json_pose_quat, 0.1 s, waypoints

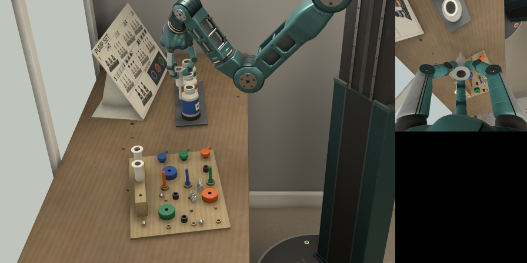R 368 -340 247, 0 1 -100, -8 100 1, 18, tips 0 -17 152, 15 9 151, -15 9 151. Base. Camera 1084 1072 1094, -40 -73 -56, -86 51 -5
{"arm": {"position": [0.368, -0.340, 0.247], "rotation": [0.002, -0.041, 0.999, 0.003], "gripper": 0.018, "thumb": [0.000, -0.017, 0.152], "index": [0.015, 0.009, 0.151], "middle": [-0.015, 0.009, 0.151]}, "base": [0.000, 0.000, 0.000]}

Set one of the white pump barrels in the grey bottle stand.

{"arm": {"position": [0.325, -0.381, 0.253], "rotation": [0.001, -0.058, 0.998, 0.000], "gripper": 0.004, "thumb": [0.000, -0.006, 0.147], "index": [0.001, 0.000, 0.144], "middle": [-0.001, 0.000, 0.144]}, "base": [0.001, 0.000, 0.001]}
